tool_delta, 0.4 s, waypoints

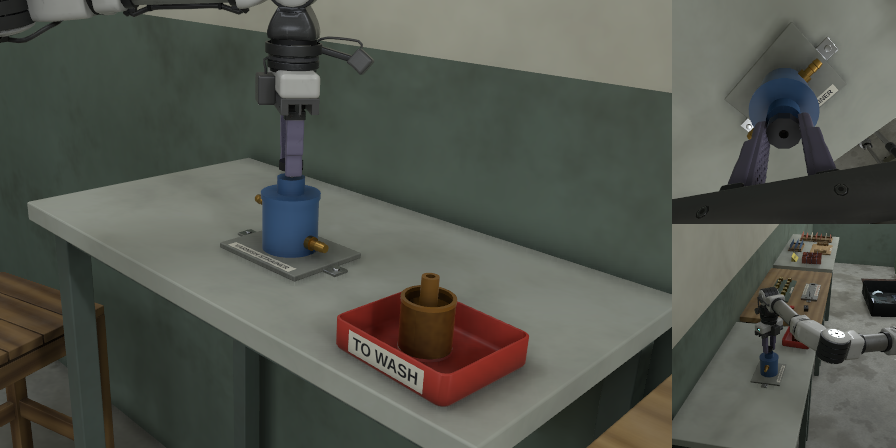R -48 256 944, -1 100 0, 22 1 -98, 29. Camera 1241, 1 34 94, 100 -4 0

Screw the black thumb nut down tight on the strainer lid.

R501501503499501603471
